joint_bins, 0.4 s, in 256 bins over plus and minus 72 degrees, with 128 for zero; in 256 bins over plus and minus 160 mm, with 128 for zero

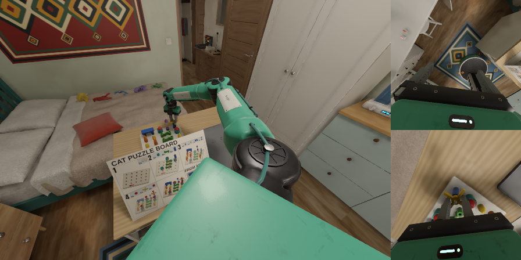R joints 85 56 -109 57 -79 68 -105, 662 -593 89, 1 0 -100, -97 -25 -1, 27. L joints 141 67 -125 99 110 -100 28, 519 460 447, 0 0 -100, 0 -100 0, 110. Torso joints 735. Base. Head -55 43. Camera 103 -68 695, 42 -60 -68, -82 -57 0

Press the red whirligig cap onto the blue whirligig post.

128 128 128 128 128 128 128 89 128 128 128 128 128 128 128 255 128 128 128 128 128 128
